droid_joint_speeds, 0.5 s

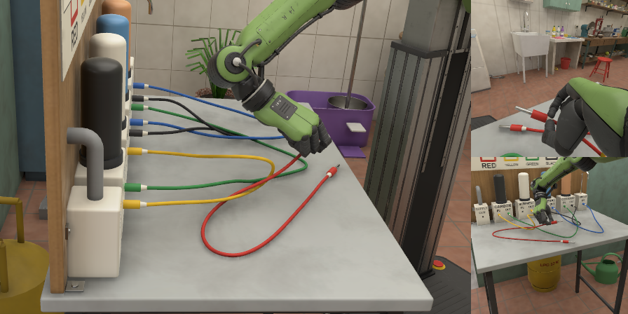R joints -61 72 31 94 78, 73 -602 853, -4 52 -85, 97 23 9, 0, tips 17 37 106, 20 54 108, 7 45 62, -11 43 56. Torso joints 679. Base. Camera 837 -1384 1317, -71 57 -41, 59 80 9

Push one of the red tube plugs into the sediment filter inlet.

[0.02, 0.10, 0.45, -0.08, 0.23, 1.00, 0.000, 0.000, 0.000, 0.000, 0.000, 0.000, 0.000, 0.000, 0.000, 0.000, 0.000, 0.000, 0.000, 0.000, 0.000, 0.000]
